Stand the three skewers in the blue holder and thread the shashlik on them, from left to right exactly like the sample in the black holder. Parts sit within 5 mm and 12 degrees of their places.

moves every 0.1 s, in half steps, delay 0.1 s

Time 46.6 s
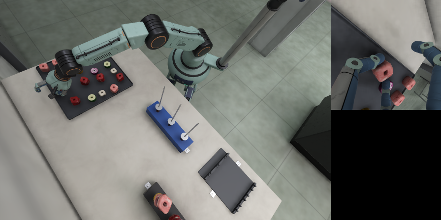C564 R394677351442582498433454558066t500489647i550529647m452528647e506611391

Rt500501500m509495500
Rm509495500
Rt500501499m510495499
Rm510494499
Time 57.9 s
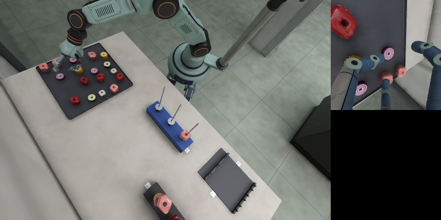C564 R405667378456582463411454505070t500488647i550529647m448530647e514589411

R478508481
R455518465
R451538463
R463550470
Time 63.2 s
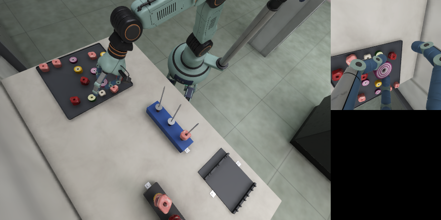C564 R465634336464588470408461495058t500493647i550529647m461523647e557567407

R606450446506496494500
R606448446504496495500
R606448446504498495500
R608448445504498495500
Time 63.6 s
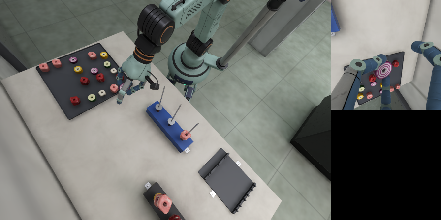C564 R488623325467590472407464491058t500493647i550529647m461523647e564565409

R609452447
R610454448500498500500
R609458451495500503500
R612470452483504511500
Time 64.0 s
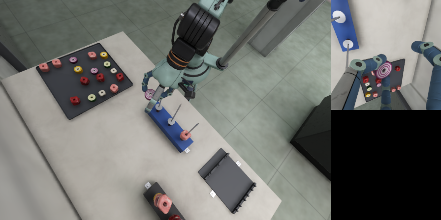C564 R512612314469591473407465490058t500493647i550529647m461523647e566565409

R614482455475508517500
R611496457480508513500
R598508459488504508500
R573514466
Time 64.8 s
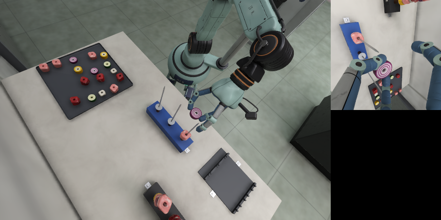C564 R548609298457582462411454501058t500493647i550529647m461523647e570565409

hold
R509502482
R520506465
R518518466
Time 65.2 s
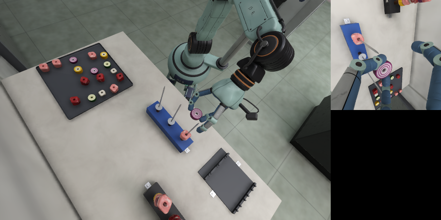C564 R549609297458582461411455501058t500493647i550529647m461523647e570565407

R508526480
R503532493
R500544500
R500562500
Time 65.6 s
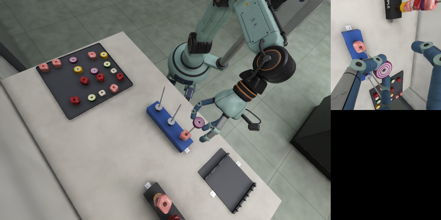C564 R551614292458582462411455501058t500493647i550529647m461523647e571567403

R500580500
R500588500
R500590500
R500586500
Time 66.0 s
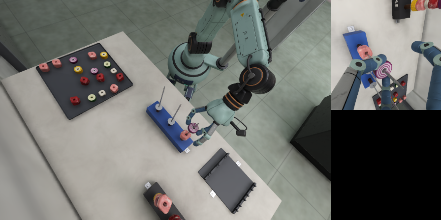C564 R551630292458582462411455501058t500493647i550529647m461523647e571567402

R500576500
R500558500
R500536500
R500516500
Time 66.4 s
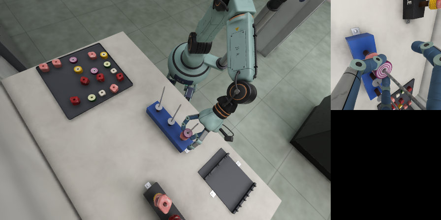C564 R551646291458582462411455501058t500493647i550529647m461523647e571568398

hold
hold
hold
hold
Rt500494500m490506500
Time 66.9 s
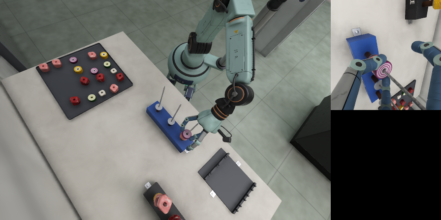C564 R551649291458582462411455501058t500493647i550529647m460523647e571569398

Rt500494499
Rm490506500
Rt500498500m493504499
Rt500500501m497501500
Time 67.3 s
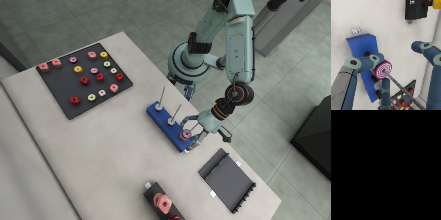C564 R551649291458582462411455501069t500487646i550529647m450529647e571569398

Rm500499500
Rt500501500m501499500
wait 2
R519494518
R538480535
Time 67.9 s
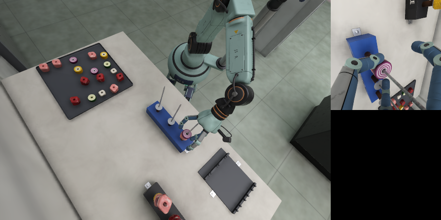C564 R551649291458582462411455501069t500488647i550529647m449529647e571569398

R540440538
R536406532501500502500
R532386529
R524380532502500499500
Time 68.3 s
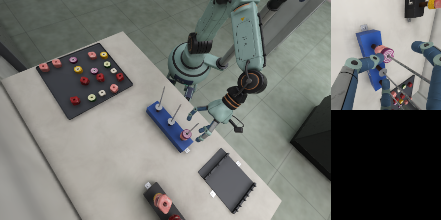C564 R559637299457582461411454501069t500488647i550529647m449529647e571565407

R495390547508500490500
R462410562514502481500
R426446573518502476500
R406474579522500471500
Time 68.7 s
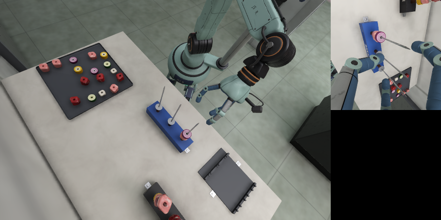C564 R558614309463586466408460499069t500488647i550529647m449529647e569563417

R397488581522500468500
R396490582520500469500
R396496582521502474500
R397502581517502479500
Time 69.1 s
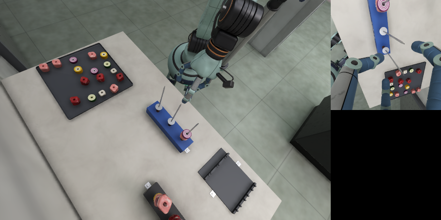C564 R537610327483596479402482494069t500488647i550529647m449529647e571561423

R399512582514504486500
R398518585511504491500
R400528584506506498500
R401536586502506503500
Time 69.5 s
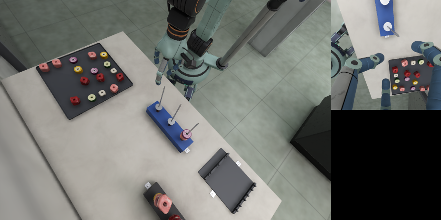C564 R516612345496599489400495495069t500488647i550529647m449529647e572562419

R407544584499508510500
R409550583496508515500
R411552583493508519500
R410556584492510520500
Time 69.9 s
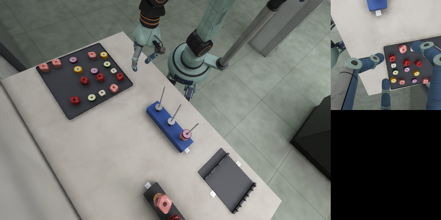C564 R495620363491599487400490500069t500488647i550529647m449529647e574562418

R410556584492510520500
R410556582492508520500
R410558582493508522500
R410558584491510523500
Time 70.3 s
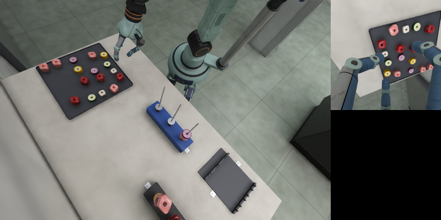C564 R476631380477595481403478507069t500488647i550529647m449529647e573562417

R410558584490510521500
R410558584492510520500
R410560584492510520500
R415562578492508520500
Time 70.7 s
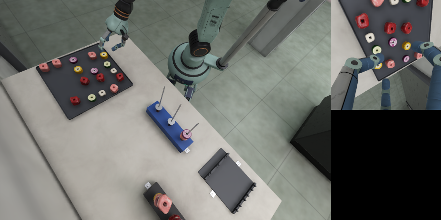C564 R456643398462589476408465515069t500488647i550529647m449529647e563564415

R427574568492508517500
R446582553494506513500
R470574530498504508500
R489556512
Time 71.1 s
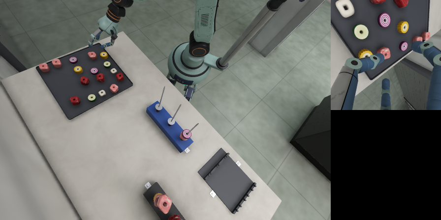C564 R440657412451582472413456522069t500488647i550529647m449529647e548567418

R498532501
R500512500
hold
hold
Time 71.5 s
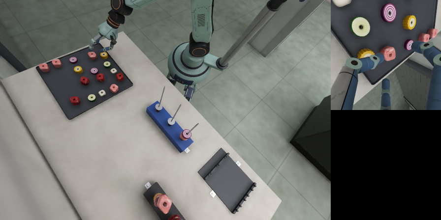C564 R438665414449582473414454523069t500488647i550529647m449529647e543568418

R474508486
R448518477
R444536477500502500500
R456548481
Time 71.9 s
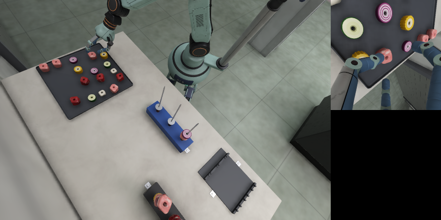C564 R433666411449582473414454523069t500488647i550529647m449529647e539570418

R474546491
R491538497
R500520500
hold
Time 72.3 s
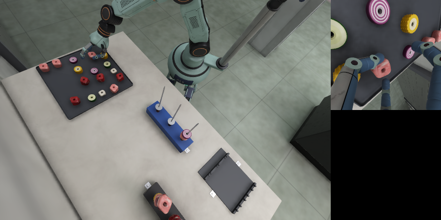C564 R426676409449582474414454524069t500488647i550529647m449529647e530575417

R501500502
hold
R500500500t500504500m508495500
Rm510494500
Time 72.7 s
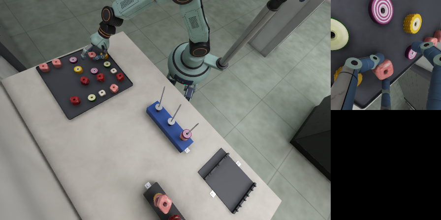C564 R427677409449582473414454524069t500488647i550529647m449529647e529575417

Rm510494500
Rm509495500
Rm508496500
Rm509495500
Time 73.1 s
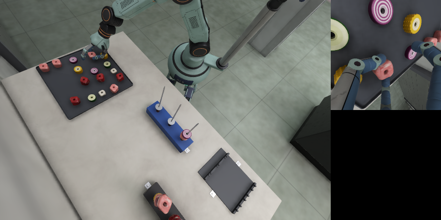C564 R427677409449582473414454524059t500491647i550529647m459523647e529575417

Rt500502499m509495499
Rt500503498m509494499
Rt500505497
Rt500506497
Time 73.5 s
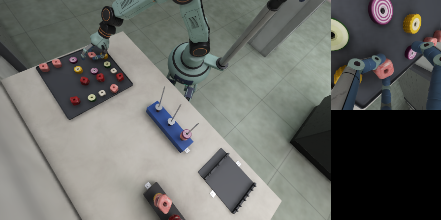C564 R427677409449582473414454524058t500491647i550529647m463523647e529575417

Rt500506497
hold
hold
R500470500
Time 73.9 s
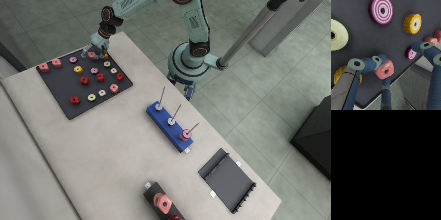C564 R427677409449582473414454524057t500492646i550529647m462523647e529575417

R507440496
R529420476503498498500
R552416451506498494500
R573422432507500493500
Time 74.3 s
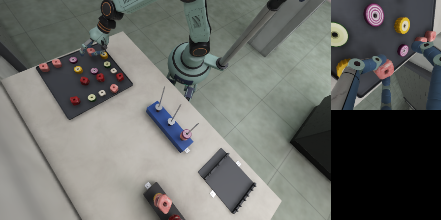C564 R429666407449582474414455523057t500492646i550529647m462523647e537572417

R585430422509498492500
R589436417509498492500
R589438417509498492500
R590438416509498492500
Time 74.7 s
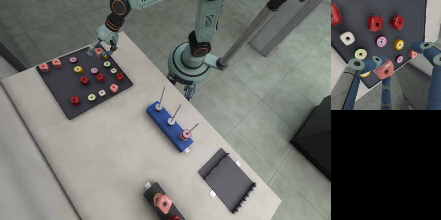C564 R446650391454586478412457520057t500492646i550529647m462523647e556565414

R590438416509498492500
R590438416509498492500
R590436416509498492500
R590438416508498490500
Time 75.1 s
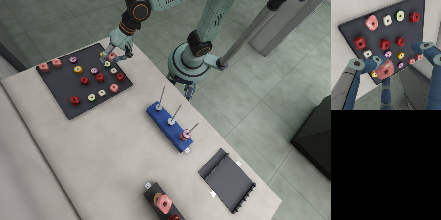C564 R466636373458589484410460516057t500493646i550529647m462523647e571563416

R589438414508496490500
R589438414508496490500
R589438414506498491500
R590438411507498493500
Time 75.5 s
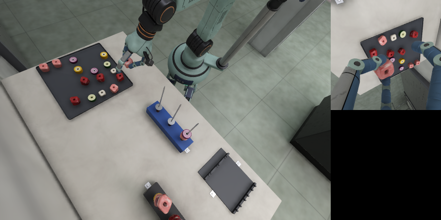C564 R486623355463592489407464513057t500493646i550529647m462523647e574562420

R591438410507496493500
R594442411504494492500
R594448411501494494500
R596458409492490503500
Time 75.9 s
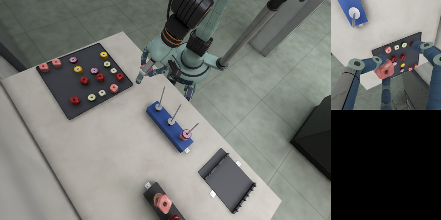C564 R506609337467594493406468509057t500493646i550529647m462523647e570563416

R599472407484486508500
R601492411472484516500
R598510413466482521500
R595518415472484516500
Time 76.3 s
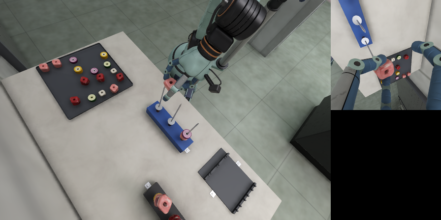C564 R527602318461590480408462506057t500493646i550529647m462523647e569563414

R590520418482490509500
R569520434491494504500
R548514456
R524506479
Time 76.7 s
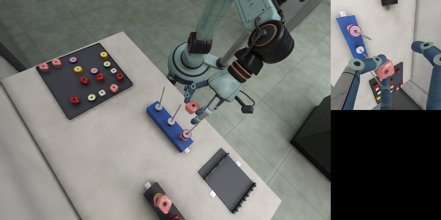C564 R545605301455582464411454505057t500493646i550529647m462523647e570564410

hold
R500502500
hold
hold
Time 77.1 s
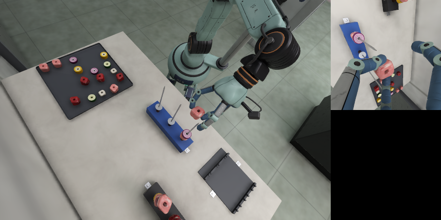C564 R548606298456582463411455505057t500493646i550529647m462523647e570565408

hold
R509502482
R517506464
R517516464
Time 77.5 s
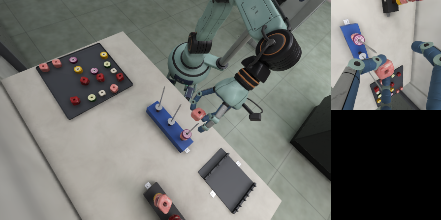C564 R549607296456582463411455505057t500493646i550529647m462523647e570565406

R512522478
R504528492
R501538497
R500554500
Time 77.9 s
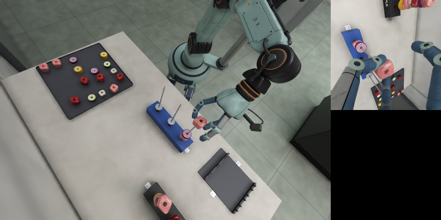C564 R551612292456582463411455505057t500493646i550529647m462523647e571567401

R500570500
R500582500
R500586500
R500580500
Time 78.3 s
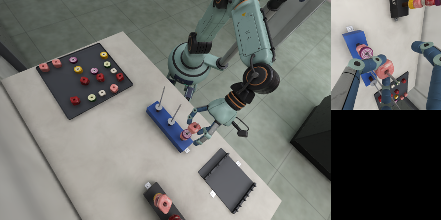C564 R551628292456582463411455505057t500493646i550529647m462523647e571567401

R500570500498500501500
R500554500
R500536500
R500516500
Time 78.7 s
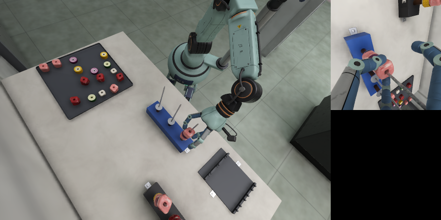C564 R551642291456582463411454505057t500493646i550529647m462523647e571568399

hold
hold
R500500500
hold
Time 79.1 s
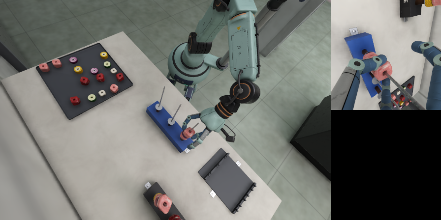C564 R551643291456582463411454505056t500493646i550529647m462523647e571568398

Rt500491502m490506500
Rt500492501
Rt500492501m490506500
Rt500499500m491505499
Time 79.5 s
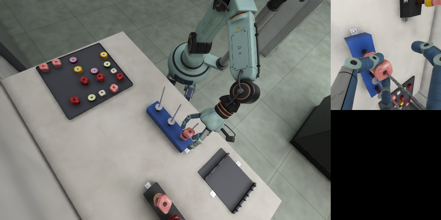C564 R551643291456582463411454505067t500486647i550529647m455527648e571568398

Rt500502500m496502499
Rt500503500m498500499
Rm500499500
hold
Rt500501500
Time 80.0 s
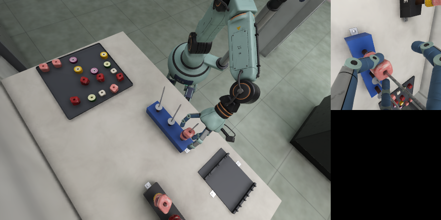C564 R551643291456582463411454505069t500488647i550529647m449529647e571568398

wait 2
R521494517
R544488538
R566480559
R574476575503500498500
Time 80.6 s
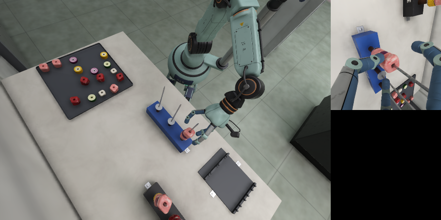C564 R557641297456581462411454505069t500488647i550529647m449529647e571567402

R540484596515500490500
R493498608527498482500
R451512610535498477500
R427520604538498474500
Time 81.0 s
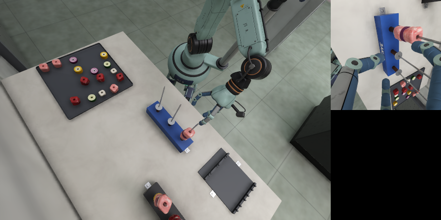C564 R562639318463589472408461499069t500488647i550529647m449529647e569563416

R418522600540498473500
R415522600540498473500
R416522597539498476500
R414522598539498476500
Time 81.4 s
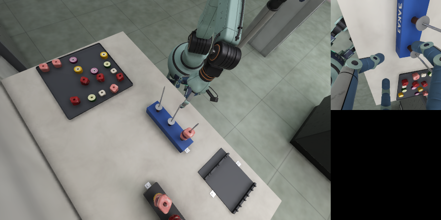C564 R545644341481598499403481489069t500488647i550529647m449529647e570561425

R416522597540498473500
R414524598538498474500
R411526598534498479500
R409526597529496483500
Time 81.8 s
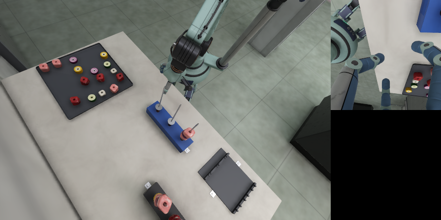C564 R527649362498597525401502484069t500488647i550529647m449529647e571562419

R405526592518494488500
R402526587506492494500
R399526587489490502500
R396526582475490509500
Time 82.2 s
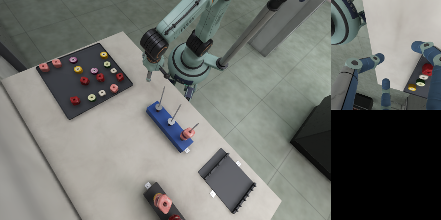C564 R507655382504594534403512480069t500488647i550529647m449529647e566564413

R398526571464488514500
R405524559456488520500
R410522553452488525500
R417518548452488525500
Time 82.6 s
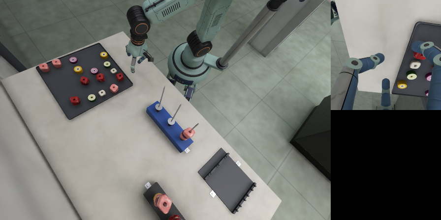C564 R486661395493600506404495471069t500488647i550529647m449529647e566563414

R416518547452490525500
R416520544452490525500
R421518543453490524500
R428516541458492521500
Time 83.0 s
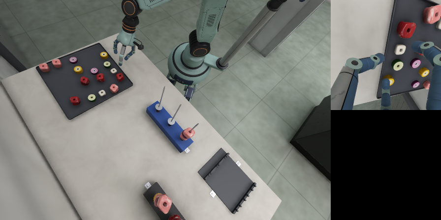C564 R468665403479593470410470470069t500488647i550529647m449529647e560564415

R442512532468494517500
R460508522479496512500
R481504511488498508500
hold
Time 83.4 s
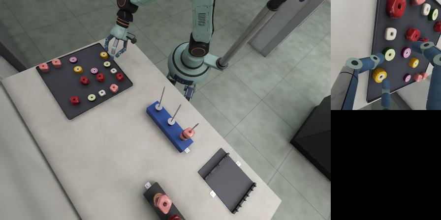C564 R458667409472582451414455474069t500488647i550529647m449529647e546567420

hold
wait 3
R501500502
hold
hold
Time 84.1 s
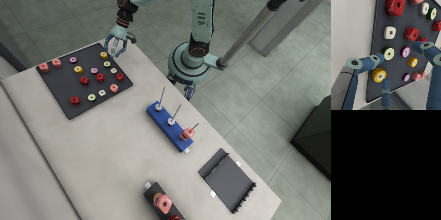C564 R457667409471582450415454474069t500488647i550529647m449529647e545567420

hold
R484508477
R471520452
R467538447
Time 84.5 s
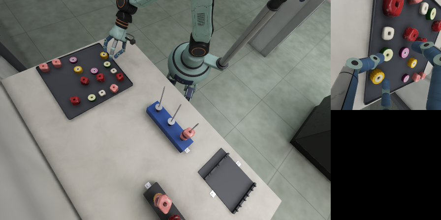C564 R455668406471582450415454474069t500488647i550529647m449529647e544568420

R473548460
R484546479
R496538493
R500522500
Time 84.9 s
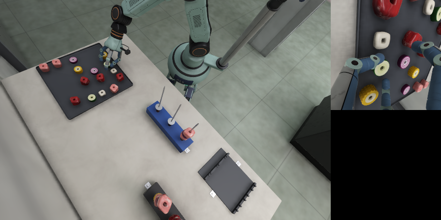C564 R451678399472582450415455474069t500488647i550529647m449529647e536571418

hold
hold
Rt500504500m508495500
Rt500507500m510494500
Rt500506500
